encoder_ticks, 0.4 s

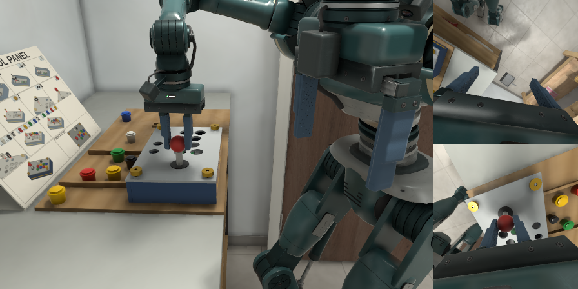R joints 107 27 -110 105 -77 75 12, 423 -79 117, 0 0 -100, 88 -47 0, 32. L joints 106 71 -78 124 -70 109 -123, 335 289 256, 0 0 -100, 0 100 0, 110. Torso joints 407. Base. Camera 546 537 401, -29 -86 -42, -95 32 -1
3270,2351,794,3242,1167,2899,2181,32,3257,2852,1155,3454,1253,3287,647,110,407,0,0,2048

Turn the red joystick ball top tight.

3294,2341,762,3240,1190,2875,2717,26,3257,2852,1156,3453,1254,3288,646,110,407,0,0,2048
